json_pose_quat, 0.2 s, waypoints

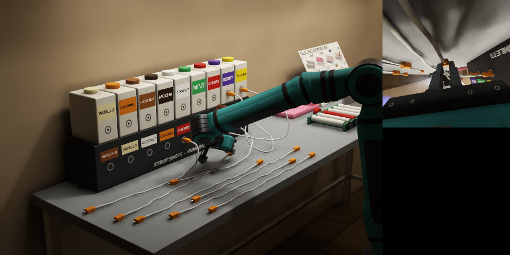R 648 -85 41, -4 -81 -59, 100 -5 0, 14. Camera -175 1549 700, 49 -82 -30, -86 -51 -2
{"arm": {"position": [0.648, -0.085, 0.041], "rotation": [0.313, 0.647, 0.612, -0.329], "gripper": 0.014}}

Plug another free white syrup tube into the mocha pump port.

{"arm": {"position": [0.663, -0.081, 0.073], "rotation": [0.357, 0.562, 0.689, -0.285], "gripper": 0.000}}
